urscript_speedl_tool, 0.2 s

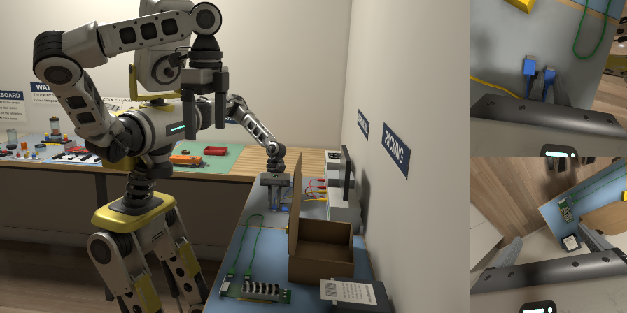R -57 168 819, 0 100 0, 44 0 90, 110. L 150 579 1411, -4 90 -43, -100 0 9, 19. Base. Camera 596, 0 27 96, 100 -1 0

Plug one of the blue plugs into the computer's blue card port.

speedl(in_tool([0.000, 0.000, 0.000, 0.00, 0.00, 0.00]), a=5) # right
rq_move(0) # right
speedl(in_tool([0.007, -0.027, -0.124, 0.13, 0.00, -0.28]), a=5) # left
rq_move(254) # left
set_base([0.000, 0.000, 0.00])
